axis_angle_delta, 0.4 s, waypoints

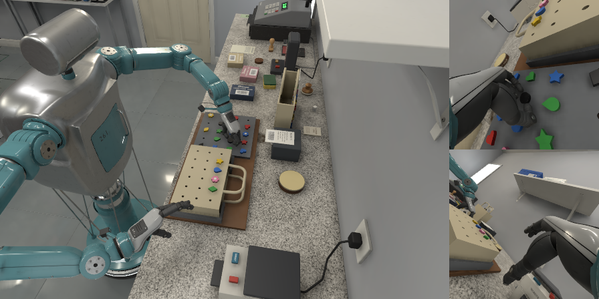R 490 -316 154, 58 52 -63, 45 45 77, 96, tips 15 -12 123, 21 106 124, 4 106 125. L 572 153 22, 0 0 -100, -73 68 0, 20, tips 16 -22 106, 17 -71 107, 7 -44 74. Base. Camera 688 -697 859, -12 69 -72, 99 17 0

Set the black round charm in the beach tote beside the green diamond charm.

right position: 0.0 0.0 0.0
left rotation: -0.19 -0.97 -0.16 0.1; gripper: 1.7; thumb: 0.0 -0.1 0.0; index: 0.0 0.5 0.0; middle: 0.0 0.0 0.0
base: 0.0 0.0 0.0
